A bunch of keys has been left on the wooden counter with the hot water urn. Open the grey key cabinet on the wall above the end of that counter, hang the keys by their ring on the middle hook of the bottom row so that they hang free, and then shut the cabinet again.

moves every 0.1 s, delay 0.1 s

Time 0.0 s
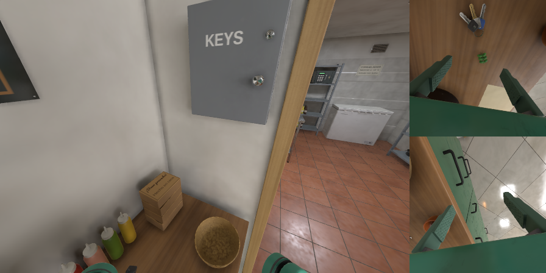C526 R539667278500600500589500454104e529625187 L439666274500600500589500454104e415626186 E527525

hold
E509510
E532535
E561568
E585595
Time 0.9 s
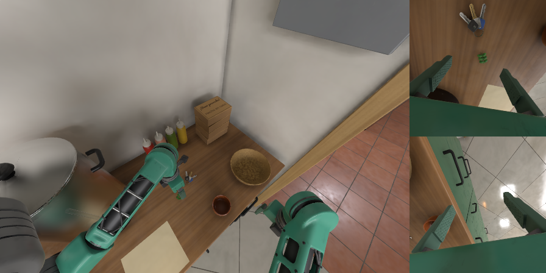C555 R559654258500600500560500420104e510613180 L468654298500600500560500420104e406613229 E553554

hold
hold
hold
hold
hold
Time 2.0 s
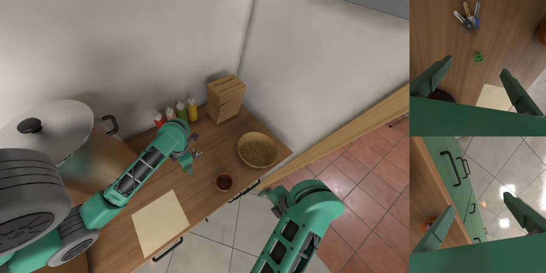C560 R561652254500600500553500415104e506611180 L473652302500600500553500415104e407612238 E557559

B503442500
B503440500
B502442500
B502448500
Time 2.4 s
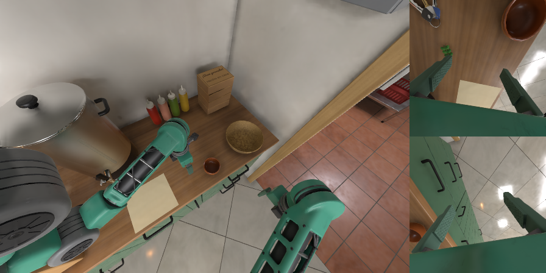C560 R561652254500600500553500415104e506611180 L473652301500600500553500415104e407612238 E557559

B502457500
B502468500
B501483500
hold
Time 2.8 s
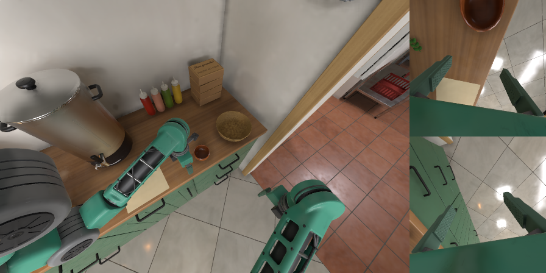C560 R561652254500600500553500415104e506611180 L473652301500600500553500415104e407611238 E557559

hold
hold
hold
hold
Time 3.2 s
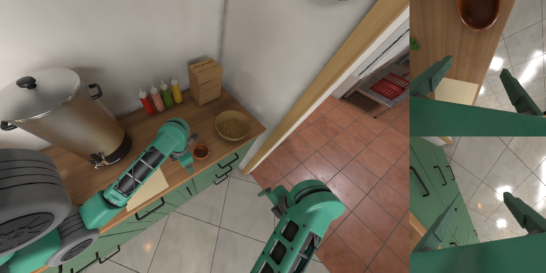C560 R561652254500600500553500415104e506611180 L473652301500600500553500415104e407612238 E557559

hold
R505492491498499498460 L508500493500504500500e499504504
R510483480497499496460 L517500484500509500500e499508508
R516474468495498493460 L528500474500515500500e500512513
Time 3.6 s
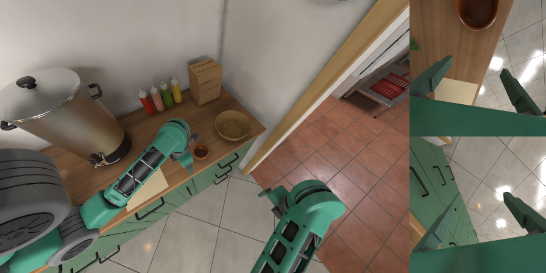C560 R562651253501600499554499416104e506610180 L474652300500600500552500414104e407612238 E557559

R519468459493497491500e497492492 L533500467500518500500e502509516
R522461454492497490460 L536500461500520500500
R522459451491497489465 L534500456499521500500
R521457449490497489500 L531500452499521500500
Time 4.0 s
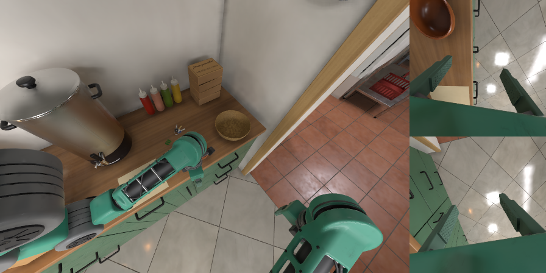C560 R569638237513599491556485418083e503607174 L487652287500600501529501404104e407616245 E557559

R521457449490497490500e492487485 L527500450500521500500
R521455448490497489500e495493488 L524500448500521499500
R520455449490497489500e495498490 L520500446499521499500
R518454449490497490500e497501492 L515500444499521500500e505501505
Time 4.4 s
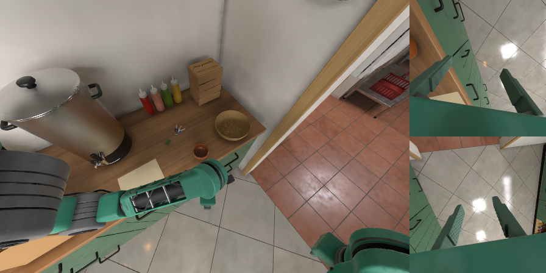C560 R578619215529593479556466424057e500602168 L499652266500600501498501400104e410615250 E557559

R517455449490497490500e499502493 L511499446499520500500e504498504
R516454448490498490500 L507500449499518500500e510499505
R514454449490498490500 L504500455499515500500
R514453450490497490500 L503500467499511500500
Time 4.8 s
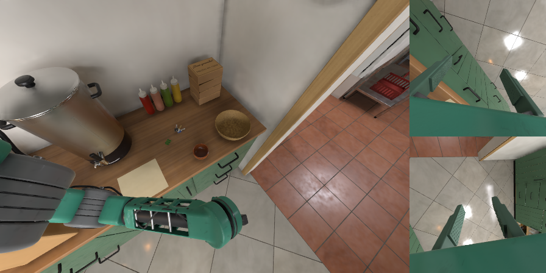C560 R585599193544584469552448432057e499601164 L504651243500600501469501405104e414615253 E557559

R512453450489497490500 L501500479499507500500
R511452450489498489500 L500500490
R510451449489498489500 L500500497500501500500
R508451450490498490500
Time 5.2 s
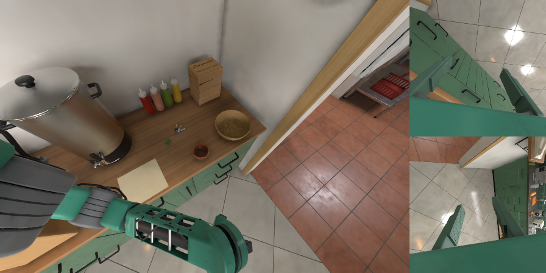C560 R590579172557572460546432443057e499602162 L505651232500600500458500409104e416615254 E557559

R507450450490498490500
R506450451489499490500
R504450451489499490500
R503450451489499490500
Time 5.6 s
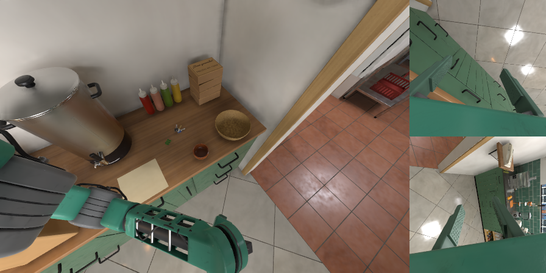C560 R593558151567556452537418456057e503601160 L505651232500600500458500409104e416615254 E557559

R501450451489498490500
R500449451489498490500
R499449452489499490500
R497449453489499489500
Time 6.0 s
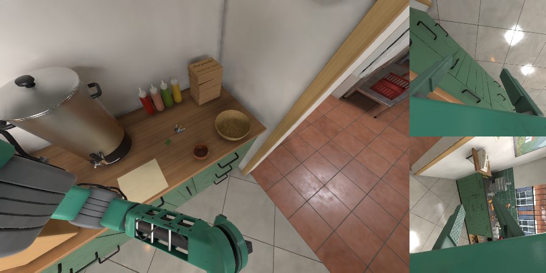C560 R594537129575538446526408470057e510600157 L505651233500600500458500409104e416615254 E557559

R496449453489499489500
R494448452489499490500
R493449454490500491500
R492453458490500491500
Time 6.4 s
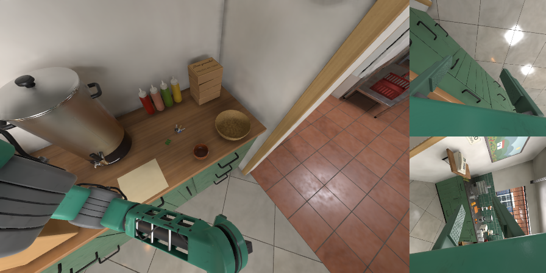C560 R592515109580519443513402486057e518595148 L505651233500600500458500409104e416615254 E557559

R493460465491500492500
R495471474493500494500 L500500500
R497481483496499496500
R499491491
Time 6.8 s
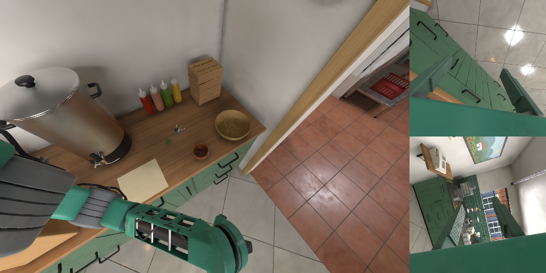C560 R588498094581503441502400498057e522589137 L505651232500600500458500409104e416615254 E557559

R500497497499500499500
R500500500
hold
hold
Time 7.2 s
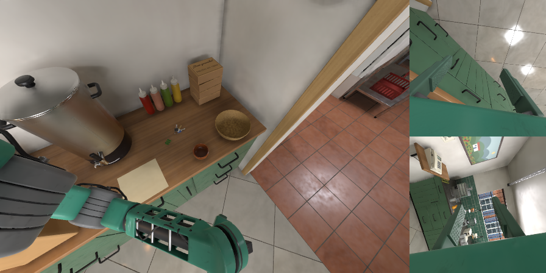C560 R588496092581500442500400500057e523589135 L505651233500600500458500409104e417615254 E557559

hold
B500501502
B500501506
B501501513
B501501520
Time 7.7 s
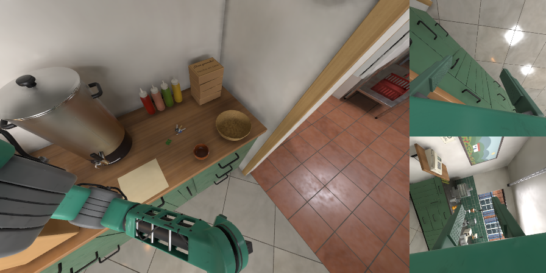C560 R588496092581500442500400500057e523589135 L505651233500600500458500409104e417615254 E557559

B501501527
B502502534
B502502540
B502503546
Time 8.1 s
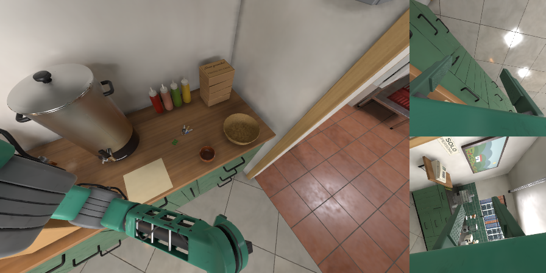C560 R588495092581500442500400500057e523589135 L505651232500600500458500409104e417615254 E557559

B503503552
B503503557
B503503562
B503504565
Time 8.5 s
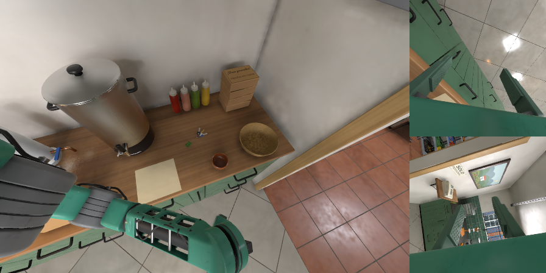C560 R588496092581500442500400500057e523589135 L505651233500600500458500409104e416615254 E557559

B504504571
B504504574
B504505577
B504505579
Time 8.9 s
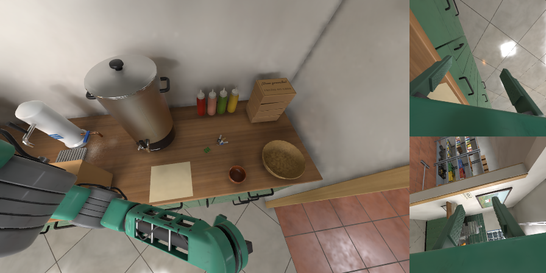C560 R588496092581500441500400500057e523589135 L505651233500600500458500409104e416615254 E557559

B504505581
B504505582
B504505584
B504505585
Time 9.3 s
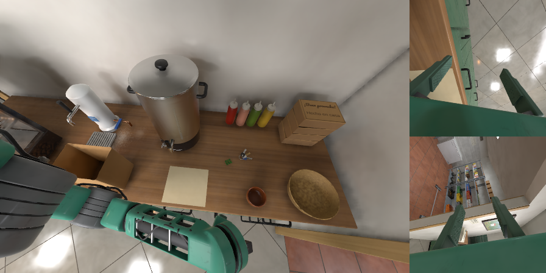C560 R588496092581500441500400500057e523589135 L505651232500600500458500409104e416615254 E557559

B504504583
B504504582
B504505581
B504505579
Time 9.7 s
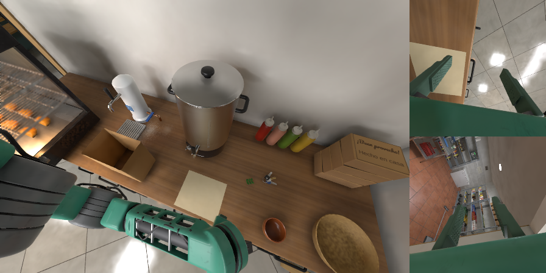C560 R588496092581500441500400500057e523589135 L505651232500600500458500409104e416615254 E557559

B504504576
B503504572
B503504570
B503504565
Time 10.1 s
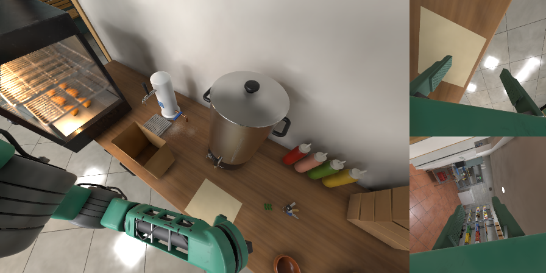C560 R588495092581500441500400500057e523589135 L505651232500600500458500409104e416615254 E557559

B503504561
B503503556
B503502549
B502502544
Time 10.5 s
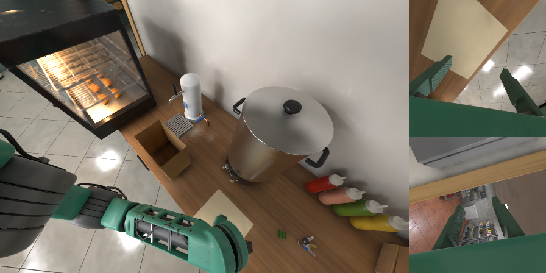C560 R588496092581500441500400500057e523589135 L505651233500600500458500409104e416615254 E557559

B502502538
B502502532
B501502525
B501501517
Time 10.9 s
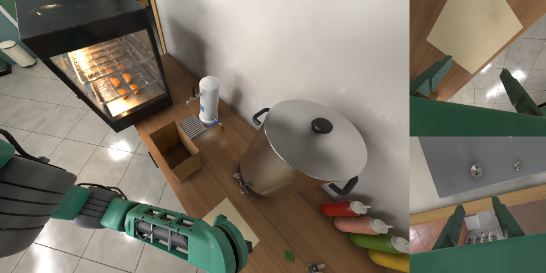C560 R588496092581500441500400500057e523589135 L505651233500600500458500409104e416615254 E557559

B501501511
hold
hold
hold
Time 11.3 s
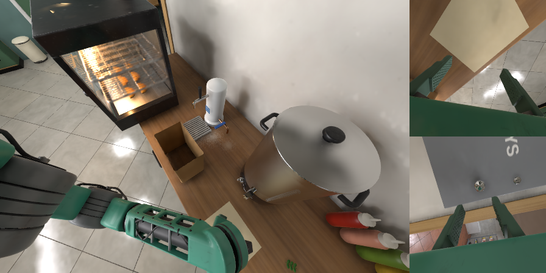C560 R588496092581500442500400500057e522589135 L505651233500600500458500409104e416615254 E557559

hold
hold
E499500
E489498
E470495
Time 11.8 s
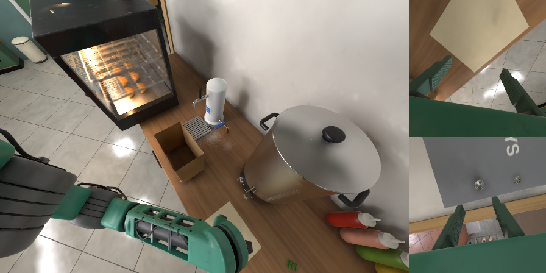C560 R588496092581500442500400500057e523589135 L505651233500600500458500409104e416615254 E557559

E444490
E417485
E391480
E370475
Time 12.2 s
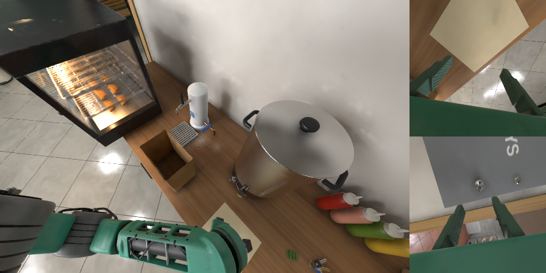C558 R614496112591500459500400500057e541590142 L504652234500600500477500403104e413615237 E546557

E352472
E337469
E328468
E325467
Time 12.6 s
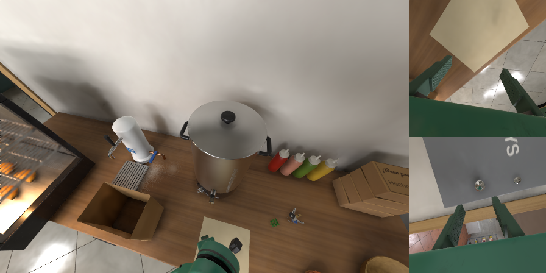C551 R659499200598500519500400500057e582592182 L499655236500600500537500407104e423618186 E511551

E327468
E334469
E347472
E365475
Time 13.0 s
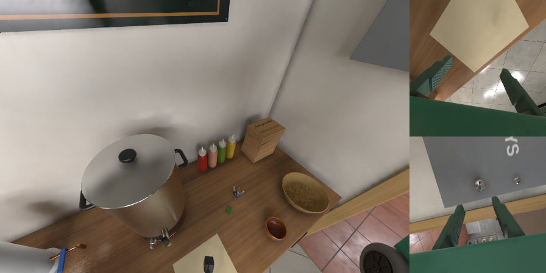C543 R633502318558500581500400500057e590596252 L493658234500600500591500458104e471621146 E467543

E387479
E412483
E439488
hold
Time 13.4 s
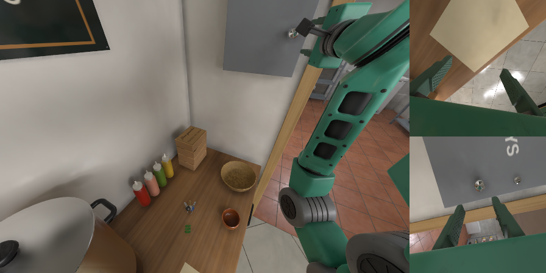C537 R567505374509500600500400500057e563598295 L488661231500600500600500510104e515624144 E437537

hold
hold
hold
hold
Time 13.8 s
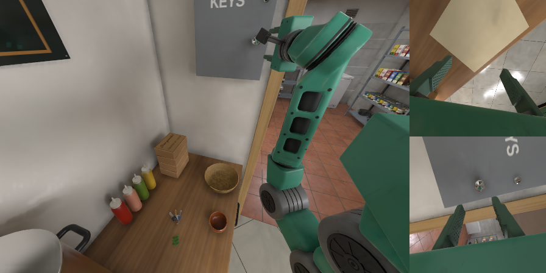C536 R549505381497500600500400500057e554599303 L488661230500600500598500521104e524624147 E430535

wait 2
R497499511e499498509
R494497524500499500500e497496517
R491495536
R491495540500498500500
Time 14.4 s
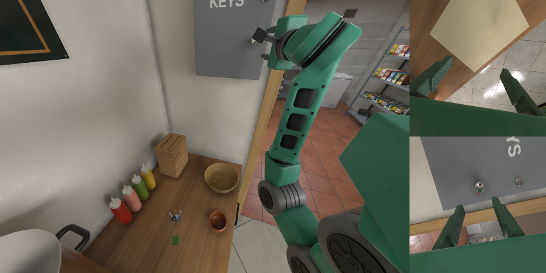C536 R548505386496500600500400500057e554598306 L488661229500600500598500521104e525624147 E430535

R492497537
R494498531501499500460
R496499525501500500460
R498500519500500500460
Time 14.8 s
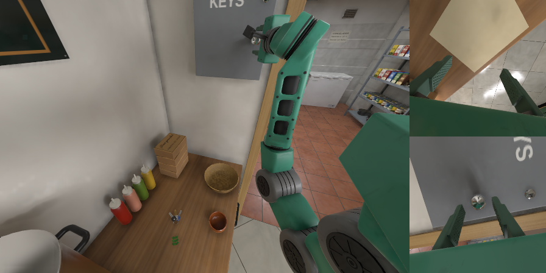C536 R545503402495500600500400500057e553594313 L488661230500600500598500521104e525624147 E430535

R500499510
hold
R500500500500500501462
hold
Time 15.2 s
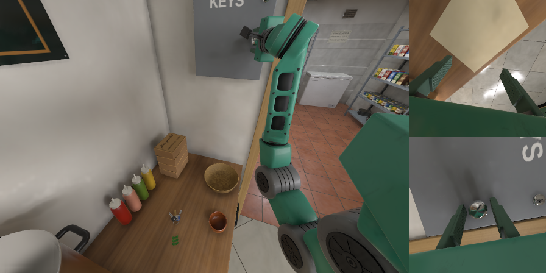C536 R544503407495500600500400500045e553592314 L488661230500600500598500521104e525624147 E430535

R500500500
hold
hold
hold
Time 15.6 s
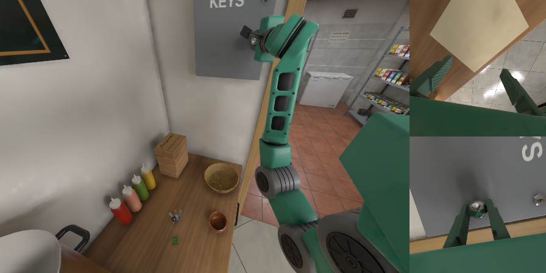C536 R544503407495500600500400500033e553592314 L488661230500600500598500521104e525624147 E430535

R495501490500502500500
R489501479500505500500
R481501467500506500500
R475501462500507500500
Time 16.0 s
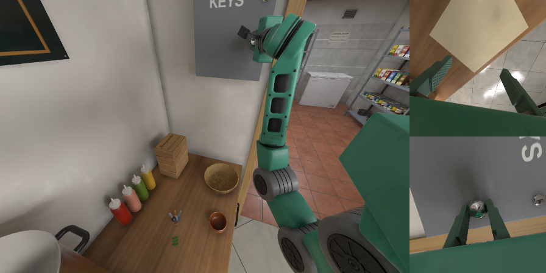C536 R542503403499500600500400500034e550593312 L488661230500600500598500521104e524624147 E430535

R470501461500508500500
R466501463500508500500
R463501467500508500500
R460501470500508500500
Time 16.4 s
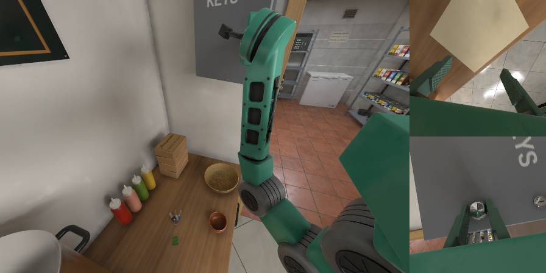C536 R531503386513500599500400500033e536594303 L488661230500600500598500521104e524624147 E430535

R457501473500508500500
R455501477500508500500
R454501481500508500500
R453501485500508500500
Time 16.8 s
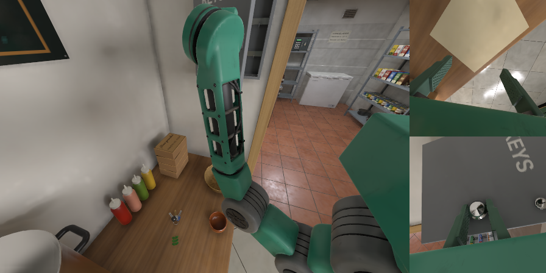C536 R514503374528500596500400500034e522592294 L488661230500600500598500521104e525624147 E430535

R451501490500508500500
R450501494500508500500
R449501498500508500500
R449501502499508500500
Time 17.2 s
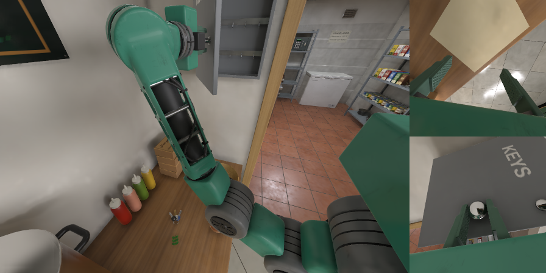C536 R495503369542500591500400500034e511585289 L488661229500600500598500521104e525624147 E430535

R452501506500507500500
R457501508500507500500
R466501508500505500500
R477501507500503500500
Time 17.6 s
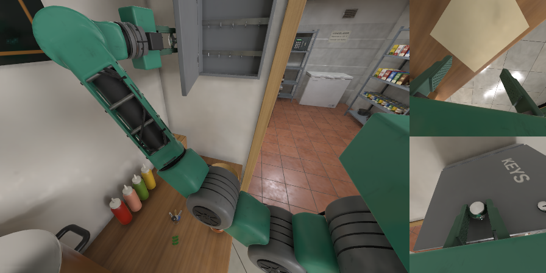C536 R475503370553500585500400500033e501572290 L488661229500600500598500521104e525624147 E430535

R489501504
hold
hold
R499501501
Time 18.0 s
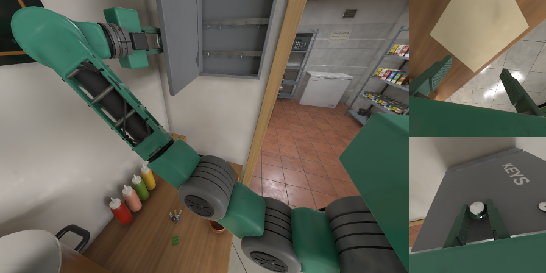C536 R469503371556500583500400500033e498566291 L488661230500600500598500521104e525624147 E430535

R499501501500499500515
hold
hold
hold
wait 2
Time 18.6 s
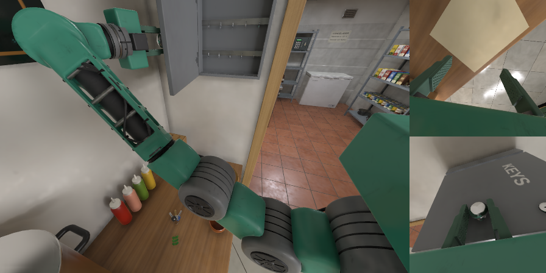C536 R469503372556500583500400500040e498566291 L488661229500600500598500521104e525624147 E430535

hold
hold
R499500498500500500518
R493500490
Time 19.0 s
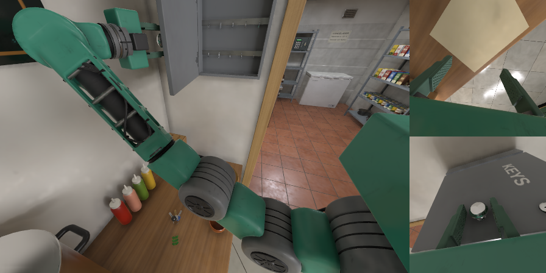C536 R469503372556500583500400500050e498566291 L488661230500600500598500521104e525624147 E430535

R485501480e496493489
R475510473499499502500
R469522475498498505500
R469541494496497509500
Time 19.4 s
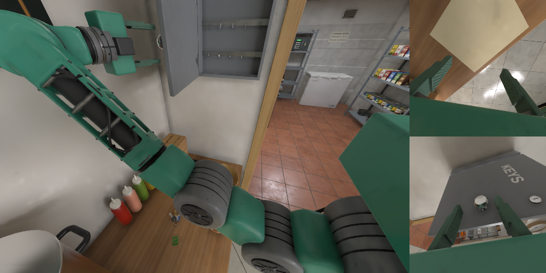C536 R461507363555502584502400501067e497565287 L488662230500600500598500521104e525625147 E430535

R475554516495496512500
R479561527495496513500
R480564527494497513500
R481565525493497514500
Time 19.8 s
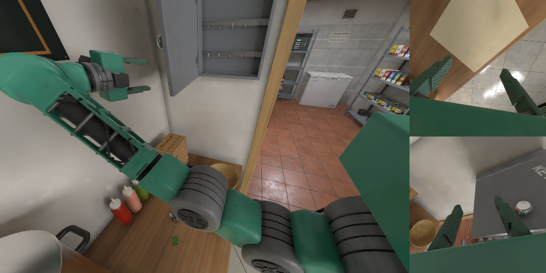C536 R451530369549516586519402508067e495569287 L488662230500600500598500521104e525625146 E430535

R483565523493497514500
R484568520492498515500
R485568517491499515500
R486569513491499516500e504519507
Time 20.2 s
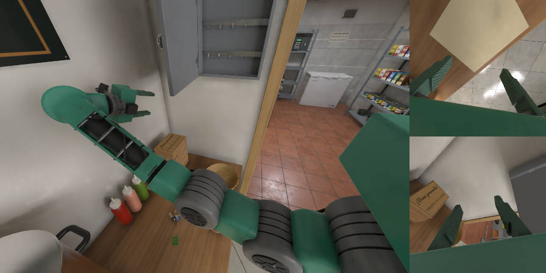C536 R443558379541535584539410519067e495578291 L488662229500600500598500521104e525625146 E430535

R488569509490500516500
R490571504489501516500
R493571500488503517500
R497572493487504517500
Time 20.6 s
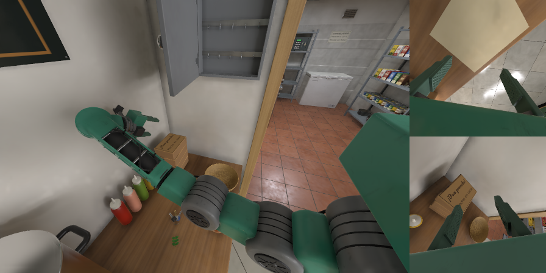C536 R439588382531555577559425530067e497587294 L488662230500600500598500521104e525625146 E430535

R500571487486505517500
R504569480485507516500
R507566473484508516500
R511562465483509515500
